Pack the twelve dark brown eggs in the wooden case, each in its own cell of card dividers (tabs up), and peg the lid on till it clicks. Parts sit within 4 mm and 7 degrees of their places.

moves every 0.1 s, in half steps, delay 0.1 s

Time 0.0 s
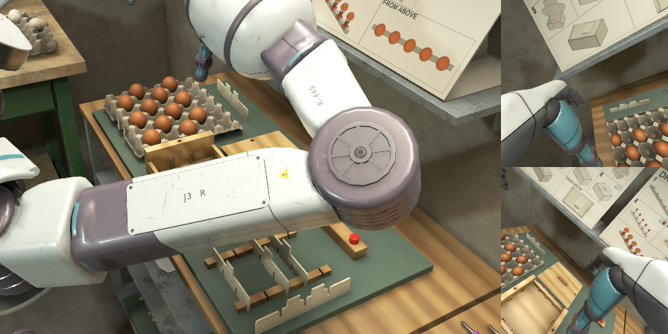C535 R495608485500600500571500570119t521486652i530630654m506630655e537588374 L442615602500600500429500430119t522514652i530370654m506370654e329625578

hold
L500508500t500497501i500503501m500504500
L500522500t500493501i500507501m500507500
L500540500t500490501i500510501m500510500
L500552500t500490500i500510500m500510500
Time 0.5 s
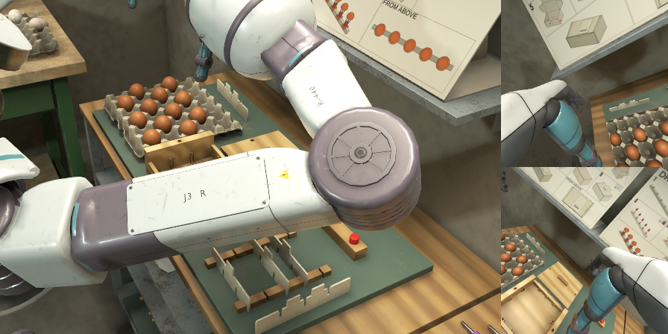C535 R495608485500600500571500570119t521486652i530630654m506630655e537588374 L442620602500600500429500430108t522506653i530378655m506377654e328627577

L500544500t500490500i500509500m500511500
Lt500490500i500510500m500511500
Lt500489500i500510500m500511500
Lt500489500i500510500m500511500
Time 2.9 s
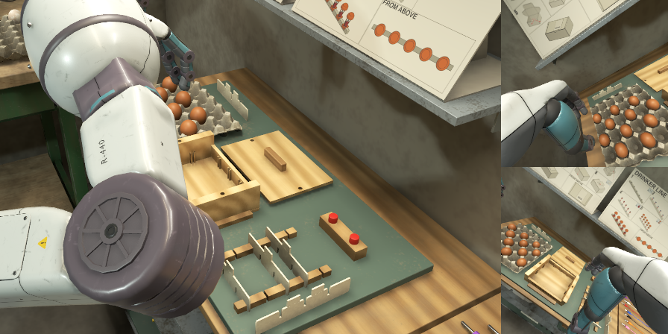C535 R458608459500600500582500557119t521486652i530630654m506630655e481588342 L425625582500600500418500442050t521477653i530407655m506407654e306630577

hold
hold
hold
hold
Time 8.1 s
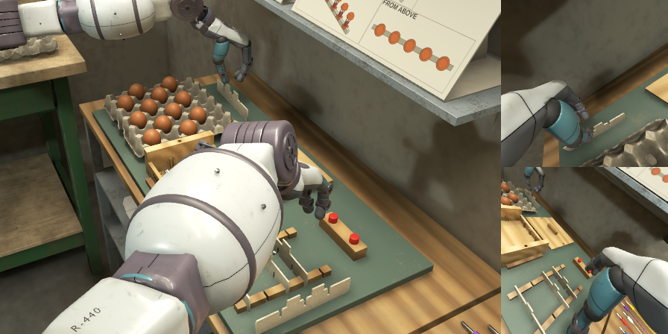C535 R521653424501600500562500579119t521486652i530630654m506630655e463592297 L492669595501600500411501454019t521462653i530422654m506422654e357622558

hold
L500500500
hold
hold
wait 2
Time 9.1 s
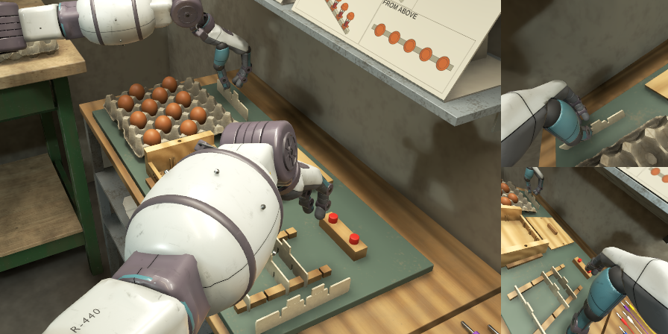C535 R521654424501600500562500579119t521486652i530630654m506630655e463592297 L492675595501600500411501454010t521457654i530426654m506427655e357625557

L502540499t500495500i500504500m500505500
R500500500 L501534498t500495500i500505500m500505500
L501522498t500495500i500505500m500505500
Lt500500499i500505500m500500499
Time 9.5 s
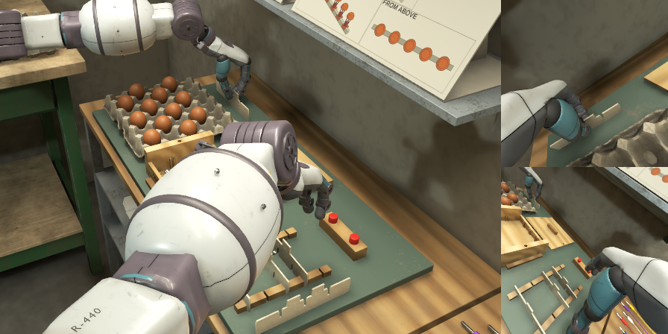C535 R521654424501600500562500579119t521486652i530630654m506630655e463592297 L492682595501600500411501454000t522452654i530431655m506432655e357628556

Lt500496498i500502499m500501499
Lt501489496i500504498m500503498
Lt502483494i500507496m500505498
Lt502482494i500509496m500506497
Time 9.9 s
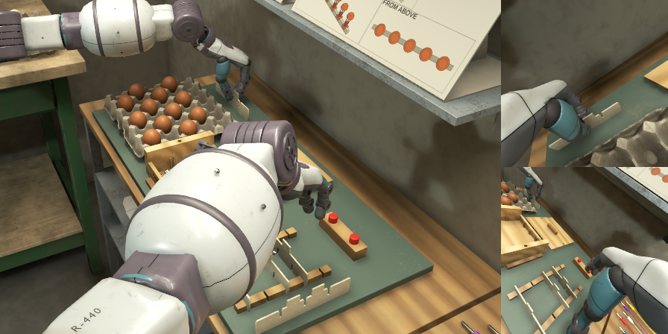C535 R521654424501600500562500579119t521486652i530630654m506630655e463592297 L492682595501600501411501454000t522451653i530432654m506432654e357628556

Lt501484495
Li499510497
L500494500
L500468500e498482508
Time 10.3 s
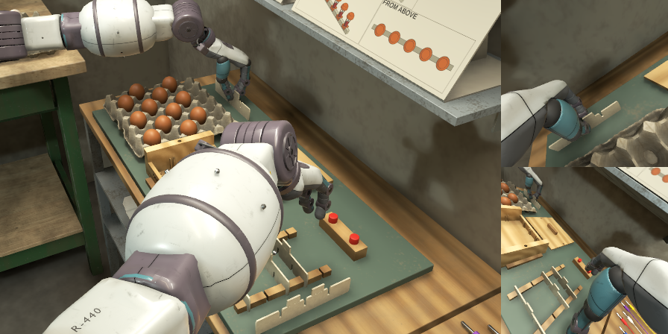C535 R521654424501600500562500579119t521486652i530630654m506630655e463592297 L492682595501600501411501454000t521450653i529431654m506432654e357628556

L499438498e496468514
L498416477
L495418451
L493446419500498500500
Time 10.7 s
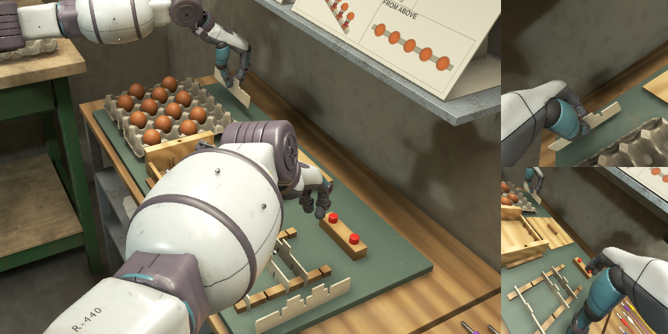C535 R521653424501600500562500579119t521486652i530630654m506630655e463592297 L492667590501600501411501454000t521450653i529432655m506432654e355622559

L492478398501498498500
L491496386e482512506
L489496385e487508503
L490494383500498500500e496510499
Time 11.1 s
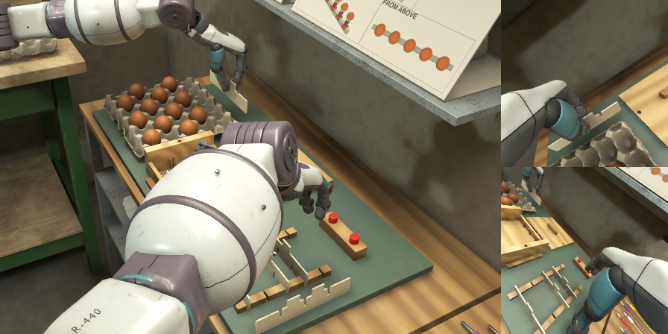C535 R521654424500600500562500579119t521486652i530630654m506630655e463592297 L490664568503600502412503453000t521450653i529432655m506432654e351624560

L490496383e503512495
L492498384500498500500e508514492
L494494384e513512489
L492498384498500499500e520512487
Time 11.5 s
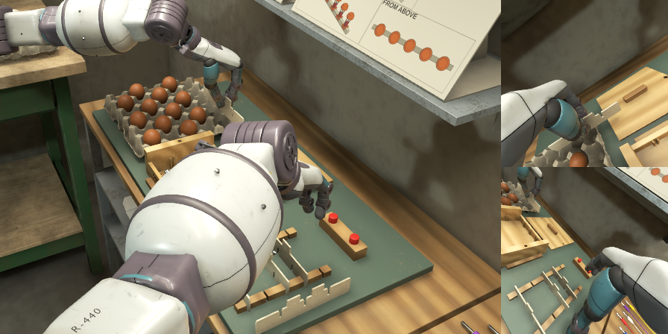C535 R521654424501600500562500579119t521486652i530630654m506630655e463592297 L488663543504600502412504452000t521450653i529432655m506432654e352627559

L489496385500500500500
L489494385500498500500
L492494384500498500500
L493494388e537508477
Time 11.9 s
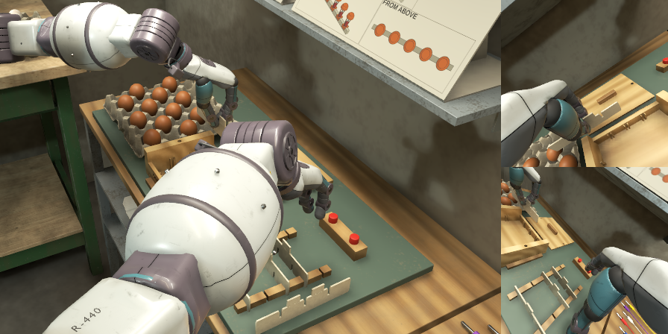C535 R521654424501600500562500579119t521486652i530630654m506630655e463592297 L486661519505600502413505451000t521450653i529432655m506432654e358630555

L491496394500500500500e540506475
L492494413e535506478
L494498436500498500500e528506481
L499500467
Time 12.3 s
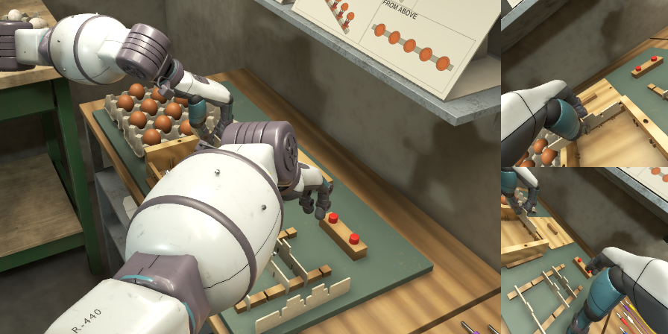C535 R521654424501600500562500579119t521486652i530630654m506630655e463592297 L485661500505600503413506450000t521450653i529432655m506432654e365632550

L501506490500500500500
L500508500
hold
L500502500
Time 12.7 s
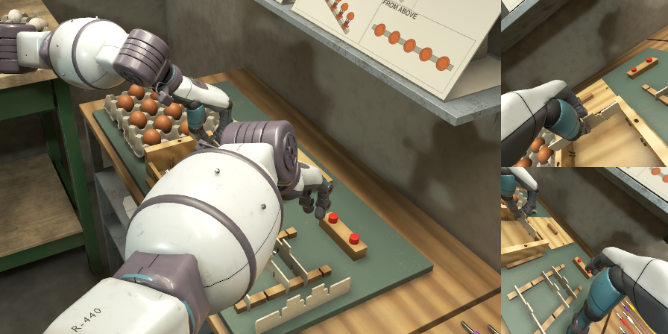C535 R521654424501600500562500579119t521486652i530630654m506630655e463592297 L485662499505600503414506450000t521450653i529432655m506432654e366632550

hold
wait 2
L498504499500504500500
L498506499498506499500
L496508499498508499500
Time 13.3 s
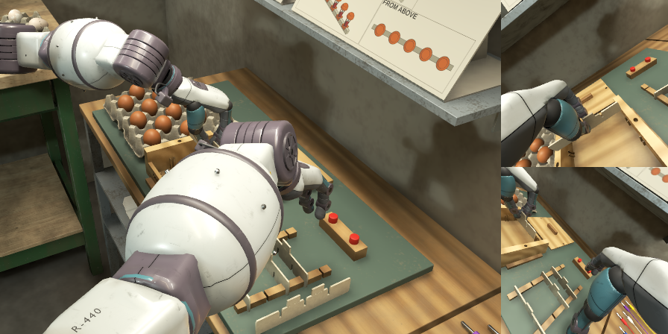C535 R521654424501600500562500579119t521486652i530630654m506630655e463592297 L485662499505600502412506452000t521450653i529432655m506432654e365633550

L496508499498508499500
L499518498
L500526500
L500532500
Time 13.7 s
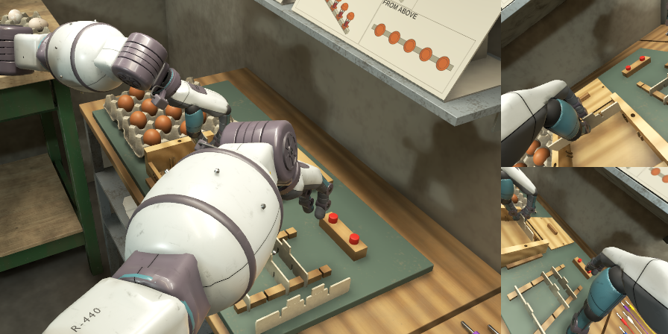C535 R521654424501600500562500579119t521486652i530630654m506630655e463592297 L484666498506600501411506455000t521450653i529432655m506432654e363635550

L500532500
L500534500
L500532500e494510498
L500532500
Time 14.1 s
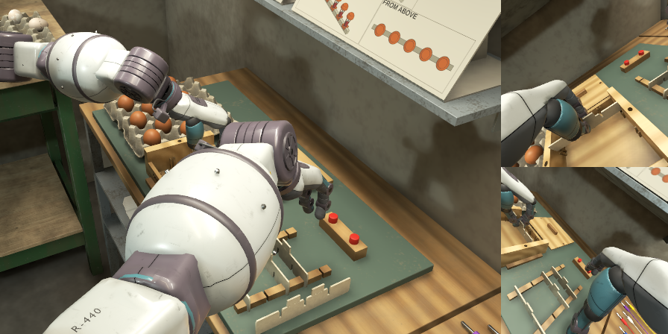C535 R521654424501600500562500579119t521486652i530630654m506630655e463592297 L484673498506600501411506455000t521450653i529432655m506432654e362638549

L500530500
L500534500
L500530500
L500520500
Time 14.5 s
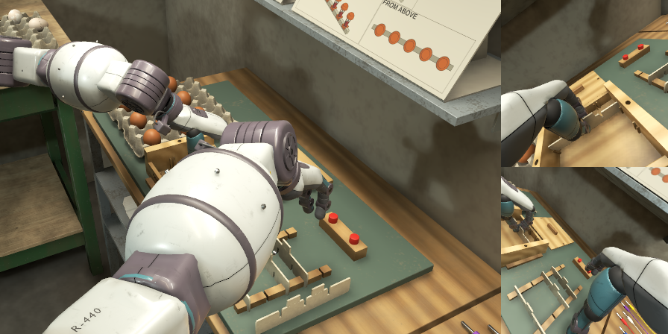C535 R521654424501600500562500579119t521486652i530630654m506630655e463592297 L484680499506600501411506455000t521450653i529432655m506432654e361641549

hold
hold
hold
Rt500503501i500497501m500497500 Lt500493498i500505498m500503499
Rt500506501i500493501m500493500 Lt500501500i500501500m500501500
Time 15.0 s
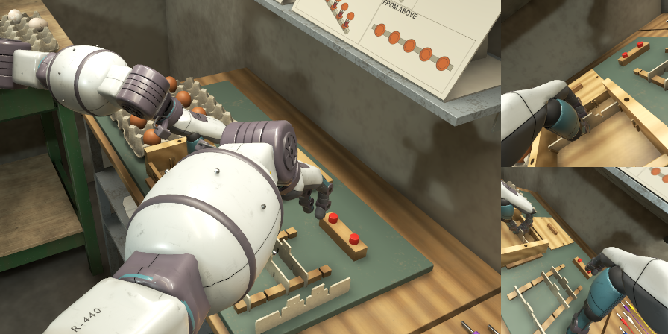C535 R521654424501600500562500579119t521487652i530629654m506630654e463592297 L484680499506600501411506455000t521450653i529431655m506432654e360641549

Rt500509501i500490501m500490500 Li500499500m500499500
Rt500510500i500490500m500489500 Li500499500
Rt500510500i500491500m500489500 Lt500500499i500499500m500498500
Rt500511500i500491500m500490500 Lt500501500i500499500
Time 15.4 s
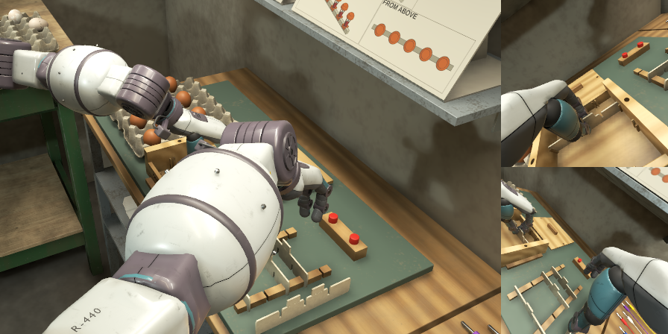C535 R521654424501600500562500579096t522500653i530615655m506616654e463592297 L484680499506600501411506455002t521452653i529430655m505431654e360641549

Rt500511500i500490500m500490500 Lt500505500i500495500m500495500
Rt500511500i500490500m500489500 Lt500509500i500492500m500492500
Rt500511500i500490500m500489500
Rt500511500i500490500m500489500 Li500497500
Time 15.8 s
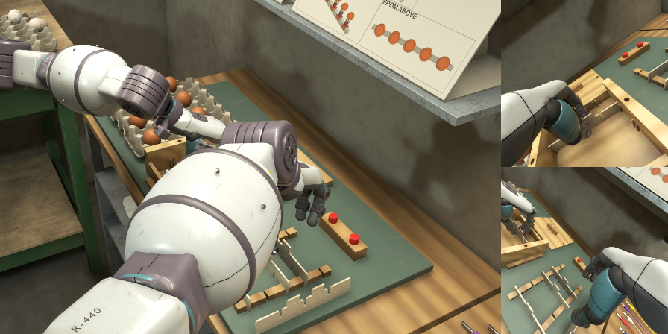C535 R521654424501600500562500579069t522513653i530603655m506602655e463592297 L484680499506600501411506455016t521460653i529423655m505423654e360641549

Rt500510500i500489500m500489500
Rt500509500i500489500m500489500
Rt500509500i500489500m500489500
Rt500509500i500489500m500490500
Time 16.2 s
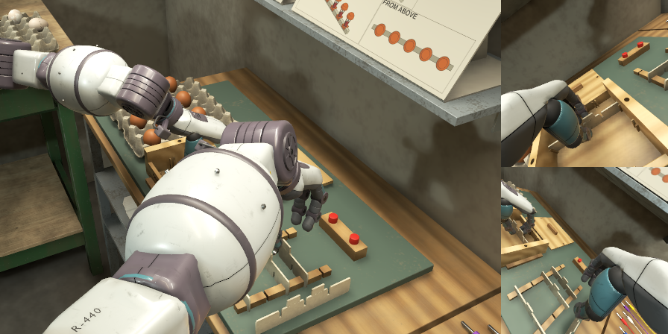C535 R521654424501600500562500579043t522525653i530589655m506588655e463592297 L484680499506600501411506455019t521461653i529422655m505422654e360641549

Rt500509500i500493500m500490500
Rt500510500i500493500m500495500
Rt500499500i500497500m500499500
Rt500507498i500491498m500496499
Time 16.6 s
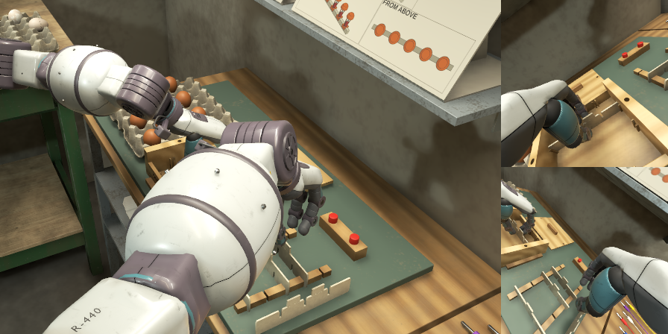C535 R521654424501600500562500579025t522535653i530579655m506580655e463592297 L484680499506600501411506455019t521461653i529422655m505422654e360641549

Rt500501500i500498500m500498500
Rt500504500
Rt500504499i500498499m500498499
Rt501516496i500490497m500494498
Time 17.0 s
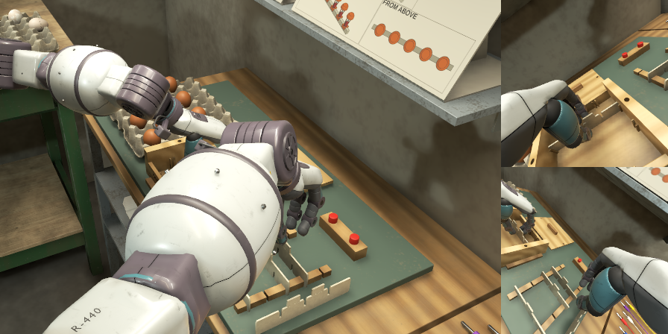C535 R521654424501600500562500579018t522538653i530576654m506577654e463592297 L484680499506600501411506455019t521461653i529422655m505422654e360641549

R501502498500494500500t500500501i500502500m500501500 L500484500
R503504495500484500500 L500456500e508476508
R505506489499476502500m500503501 L497428505500502500500e506462516
R506510487499468502500 L487414517e496456522
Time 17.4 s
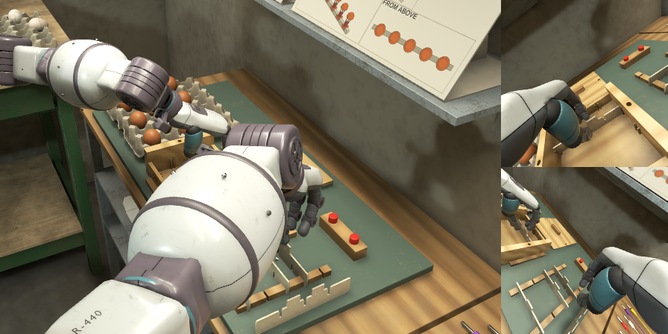C535 R522654423500600500554500584018t522539653i530577654m506578654e462593296 L484672499506600501411506456019t521461653i529422655m505422654e361637550

R507510488500464500500t500499500 L475426541499506502500e473460532
R507510488500462500500 L459454568499508502500e443470543
R506510487500462500500 L448480587499510502500e419478549
R507510488500462500500 L444488595499512502500e409480546
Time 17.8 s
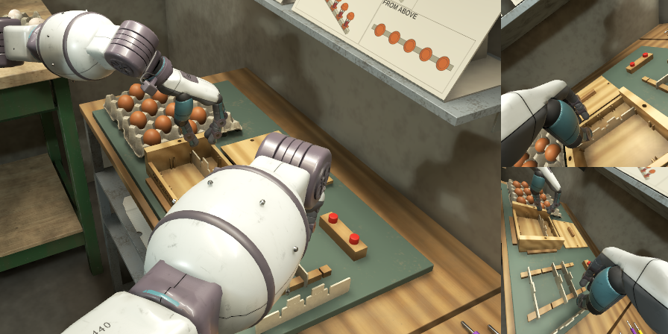C535 R523657420501600500529500596019t522538653i530578654m506578654e462594296 L476661511505600501408505460019t521461653i529422655m505422654e351630558

R507510488500462500500 L442488592499512504500e411480540
R508510486499462502500 L445490591499512504500e412480536
R508510486499464502500 L447488589499512502500e413478532
R508510486500464500500 L445488591499512502500e414476527
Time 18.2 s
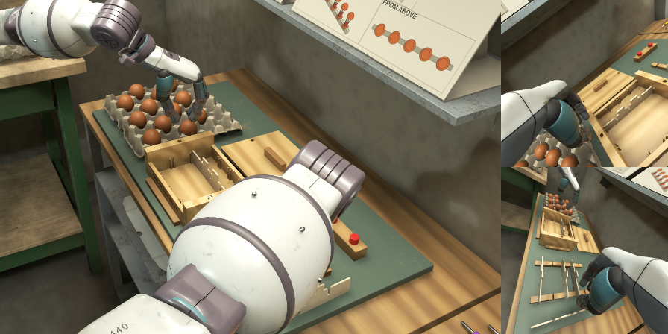C535 R525659417500600500502500600019t522538653i530578654m506578654e464595299 L464659531504600501405504469019t521461653i529422655m505422654e332626566

R507510488500462500500 L445488591499510502500e417474523
R507512488499462502500 L445490591499510502500
R508512486498462501500 L445490591499512504500
R508510486498462499500 L445488591499512504500
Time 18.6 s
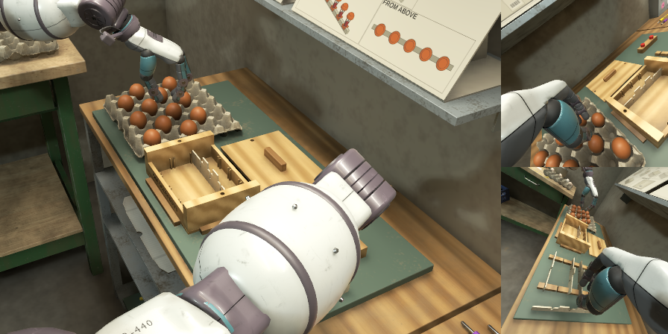C535 R526661414500600501474499597019t522538653i530578654m506578654e467597304 L452656550502600501403502477019t521461653i529422655m505422654e315621570

R507512488498464499500 L445488589499510502500
R507516488499464502500e517502529 L446490587499510502500e438476506
R507524489499470502500 L455490575499510502500e449476505
R504538493498482499500 L466494559499508502500
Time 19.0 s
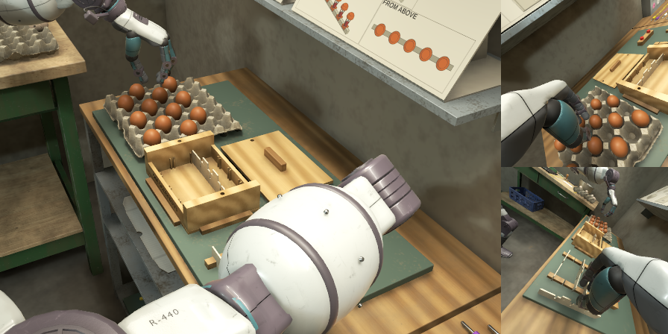C535 R528664412500600501451499587019t522538653i530578654m506577654e470598309 L441654567501600500401501485019t521461653i529422655m505422654e302616572

R503542497498492499500 L478496536
R501526498 L490498516
R501510498
R500504500
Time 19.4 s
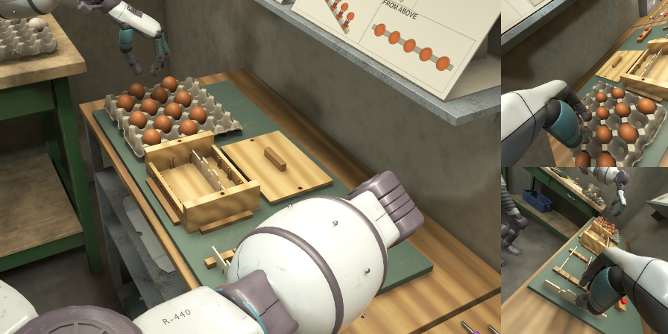C535 R528670411500600500448500585019t522538653i530578654m506577654e471600311 L438654572500600500401500486019t521461653i529422655m505422654e299616572

hold
hold
hold
hold
R500518500t500504500i500497500m500497500
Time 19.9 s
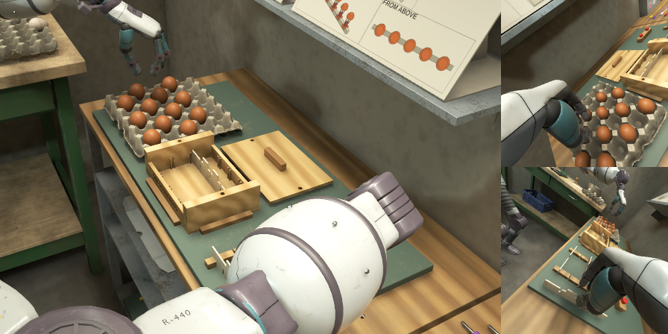C535 R528670411500600500448500585019t522538653i530578654m506577654e471600311 L438654572500600500401500486019t521461653i529422655m505422654e299616572

R498536499t500506500i500496500m500496500
R498544499t500506500i500495500m500496500
R500540500498500499500t500505500i500495500m500496500
R500538500t500505500i500495500m500496500
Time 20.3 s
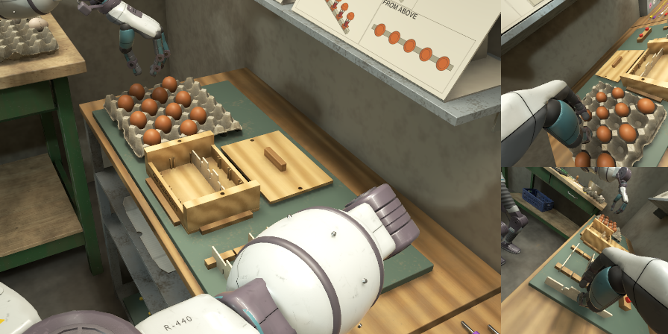C535 R528677411500600500448500585009t522544654i530573655m506573654e471603312 L438654572500600500401500486019t521461653i529422655m505422654e299616572

R500534500t500505500i500495500m500496500e501506504
R500520500t500505500i500495500m500495500e503500505
Rt500501500m500495500
Rt500504499m500500499
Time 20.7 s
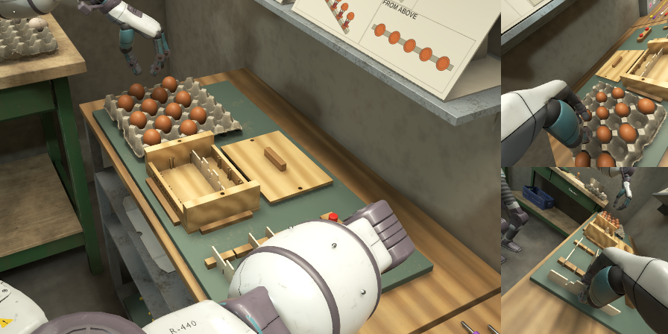C535 R528683411500600499448501585000t522548654i530568655m506568655e472604312 L438653572500600500401500486019t521461653i529422655m505422654e299615572

Rt501511496i500495497m500499498
Rt501517494i500491496m500498498
Rt501518493i500489495m500495498
Rt501516494i499489496
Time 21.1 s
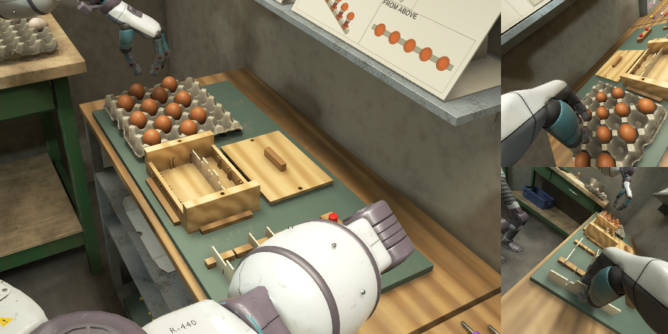C535 R528683411500600499448501585000t522550653i530568654m506569654e472604312 L438654572500600500401500486019t521461653i529422655m505422654e299616572

hold
R500494500
R500468500
R500438500
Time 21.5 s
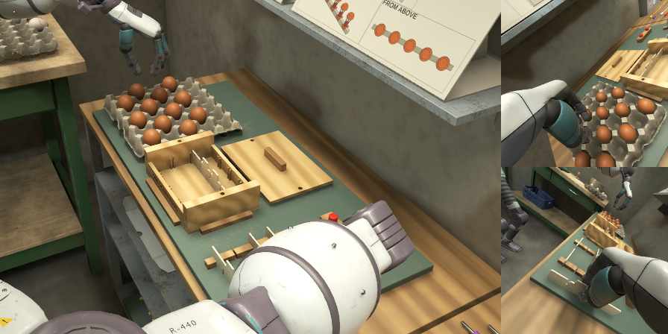C535 R528682411500600499448501585000t521550653i529568655m506569654e471603312 L438654572500600500401500486019t521461653i529422655m505422654e299616572

R497412505500504500500
R490406514500508500500e497468489
R476428535502518501500e492472483
R463464554502530501500e493484486
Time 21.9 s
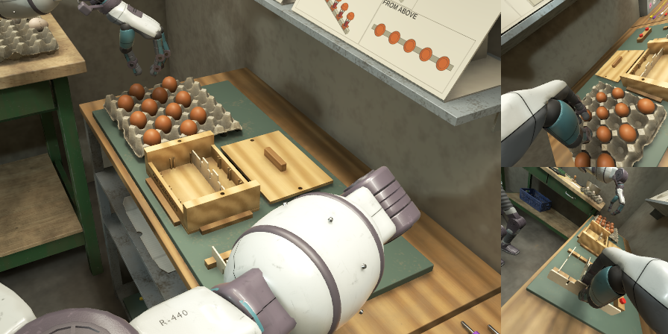C535 R527664413501600500452501588000t521550653i529568655m506569654e470597309 L438654572500600500401500486019t521461653i529422655m505422654e299615572

R453490566502536501500
R452498570502538499500
R452500570504538499500
R452500570504538499500
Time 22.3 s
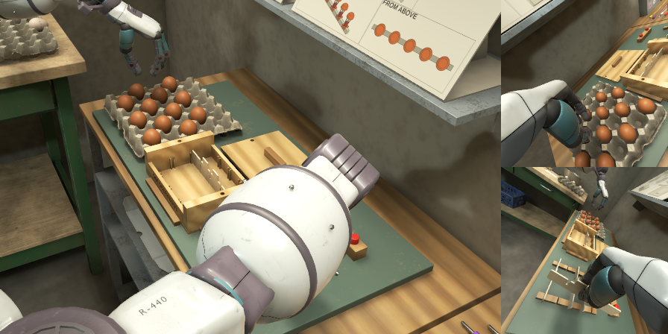C535 R517661427501600500476500597000t521550653i529568655m506569654e469597307 L438654572500600500401500486019t521461653i529422655m505422654e299616572

R453502568504538499500e503488505
R452502570502538499500
R452502570502538499500
R450502571504538499500
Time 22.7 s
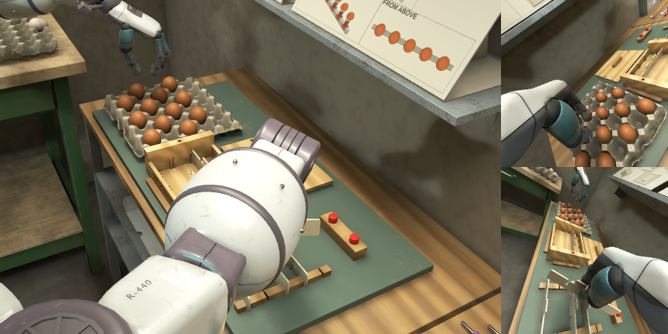C535 R507662441501600501503499600000t521550653i529568655m506569654e471594310 L438653572500600500401500486019t521461653i529422655m505422654e299615572

R450500570504538499500
R450502570502536499500e522492543
R452502570502536499500e525496554
R452500570502538499500e526500559
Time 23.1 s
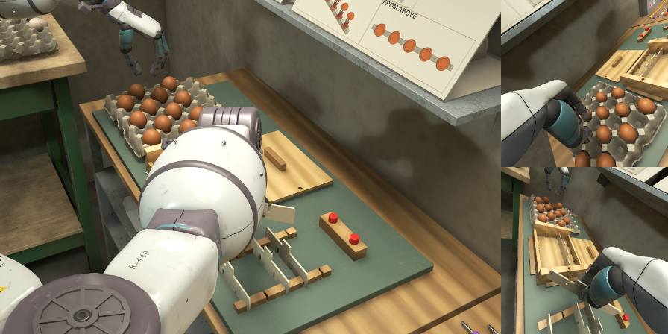C535 R497662456502600502530497595000t521550653i529568655m506569654e475593319 L438654572500600500401500486019t521461653i529422655m505422654e299616572

R452502570502538499500e527506569
R452500570502538499500e527510576
R452500570502538499500e527512584
R452500570502538499500e526510596
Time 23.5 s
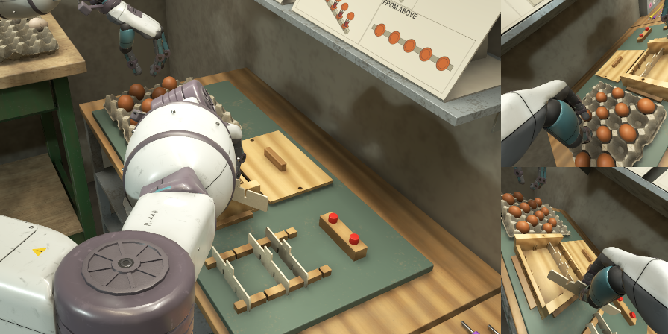C535 R487662470503600503555496584000t521550653i529568655m506569654e481595334 L438653572500600500401500486019t521461653i529422655m505422654e299615572

R450502570502538499500e523510606
R452500570502538499500
R453502568501536498500
R456502563501534498500
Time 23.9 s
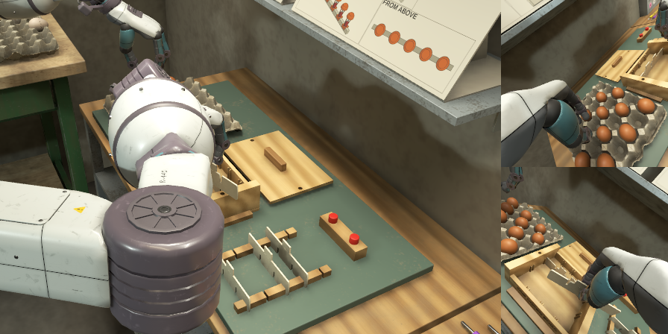C535 R477662485504600504576494565000t521550653i529568655m506569654e485598356 L438654572500600500401500486019t521461653i529422655m505422654e299616572

R463500552501528498500e504506594
R473500538500522500500e499502572
R487504519e497502541
R497508505e498504514
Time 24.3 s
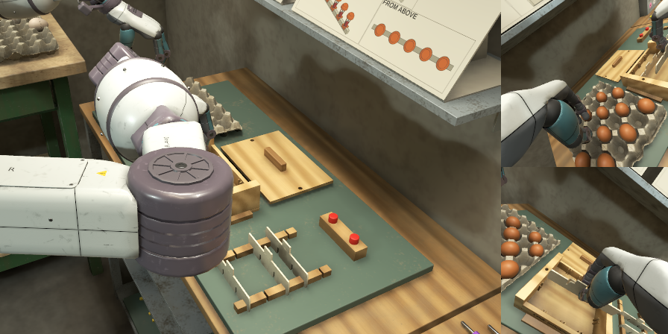C535 R470662495505600503586494550000t521550653i529568655m506569654e485599372 L438653572500600500401500486019t521461653i529422655m505422654e299615572

R501508498e499504502
R501504498
hold
hold
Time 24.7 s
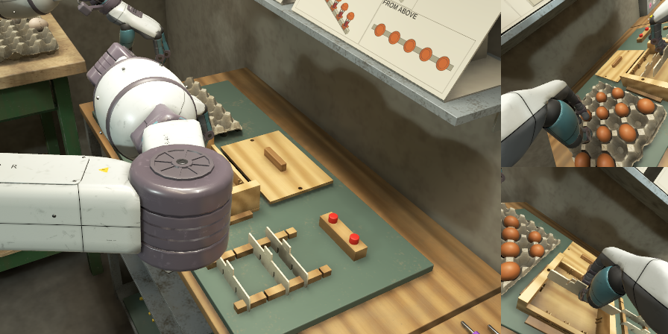C535 R470663495505600503586494550000t521550653i529568655m506569654e485599371 L438654572500600500401500486019t521461653i529422655m505422654e299615572

hold
R500500500
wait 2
R500510500500502500500
R501520498498504499500
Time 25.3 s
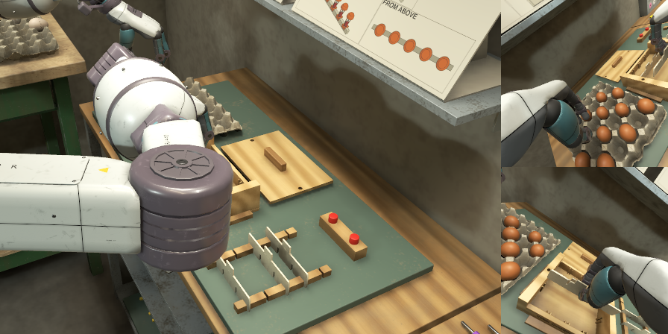C535 R470663495505600503586494550000t521550653i529568655m506569654e485600372 L438654572500600500401500486019t521461653i529422655m505422654e299615572

R501526498
R500526500
R500530500e499510502
R498530499
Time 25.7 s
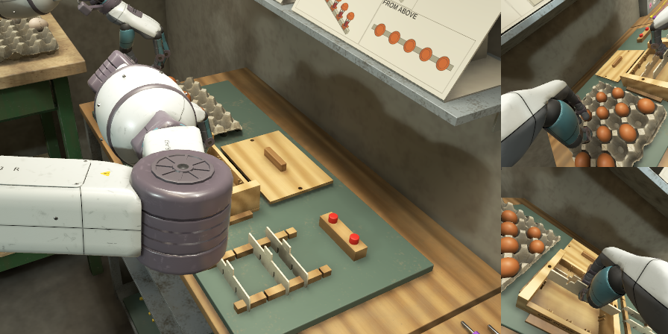C535 R470669495505600502587494549000t521550653i529568654m506569654e485603373 L438654572500600500401500486019t521461653i529422655m505422654e299615572

R500530500
R500528500
R500528500
R500530500
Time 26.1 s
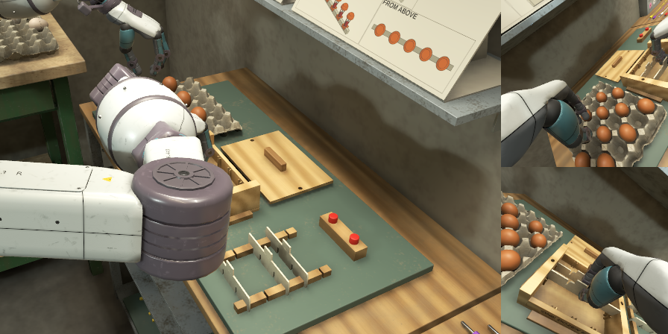C535 R470675495505600502587494548000t521550653i529568654m506569654e485606373 L438654572500600500401500486019t521461653i529422655m505422654e299615572

R500530500
R500526500t502515495e499508502
R500516500
hold
